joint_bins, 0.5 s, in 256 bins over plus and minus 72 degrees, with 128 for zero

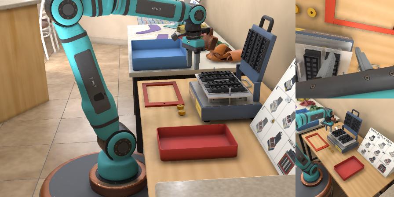R joints -47 -21 123 1 78 -1, 318 277 153, -1 0 -100, -74 67 1, 49. Camera 764 -1367 639, -35 87 -35, 93 36 -3

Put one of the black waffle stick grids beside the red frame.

138 138 119 128 127 149 113
